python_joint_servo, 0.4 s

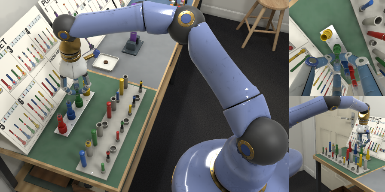R joints -137 -63 -118 70 -55 75 -104, 624 -125 96, 0 0 -100, -50 86 0, 11, tips 0 -13 147, 12 7 146, -12 7 147. Torso joints 532. Base. Camera 257 420 801, 15 -64 -75, -95 -31 7
arm.servo_j([-2.399, -1.108, -2.065, 1.227, -0.952, 1.317, -1.813])
arm.gripper.move(0.011)
arm.move_thumb(0.000, -0.013, 0.147)
arm.move_index(0.012, 0.007, 0.146)
arm.move_middle(-0.012, 0.007, 0.147)
torso.move(0.532)
base.move(0.000, 0.000, 0.000)

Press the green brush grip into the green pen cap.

arm.servo_j([-2.400, -1.118, -2.070, 1.233, -0.961, 1.304, -1.807])
arm.gripper.move(0.000)
arm.move_thumb(0.000, -0.006, 0.144)
arm.move_index(0.004, 0.001, 0.142)
arm.move_middle(-0.002, 0.000, 0.141)
